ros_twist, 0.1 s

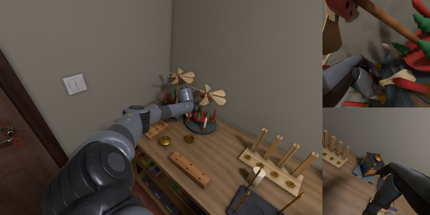R 549 -256 1149, 0 0 -100, 100 0 0, 96, tips 17 -13 122, 29 106 123, 6 107 125, -18 107 121. L 694 632 917, 2 44 -90, -92 -33 -19, 12, tips 17 -27 123, 25 -66 124, 6 -44 75, -13 -40 66. Base. Head 54 36. Camera 101 71 1471, 48 65 -59, 81 -59 0

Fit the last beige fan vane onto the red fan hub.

right_twist: {linear: {x: 0.000, y: 0.000, z: 0.000}, angular: {x: 0.00, y: 0.00, z: 0.00}}
right_gripper: {position: 0.096}
right_thumb: {thumb_x: 0.000, thumb_y: 0.000, thumb_z: 0.000}
right_index: {index_x: 0.000, index_y: 0.000, index_z: 0.000}
right_middle: {middle_x: 0.000, middle_y: 0.000, middle_z: 0.000}
right_ring: {ring_x: 0.000, ring_y: 0.000, ring_z: 0.000}
left_twist: {linear: {x: -0.004, y: 0.006, z: -0.039}, angular: {x: -0.02, y: 0.17, z: 0.09}}
left_gripper: {position: 0.012}
left_thumb: {thumb_x: 0.000, thumb_y: 0.000, thumb_z: 0.000}
left_index: {index_x: 0.000, index_y: 0.000, index_z: 0.000}
left_middle: {middle_x: 0.000, middle_y: 0.000, middle_z: 0.000}
left_ring: {ring_x: 0.000, ring_y: 0.000, ring_z: 0.000}
cmd_vel: {linear: {x: 0.000, y: 0.000}, angular: {z: 0.00}}
head: {pan: 0.00, tilt: 0.00}
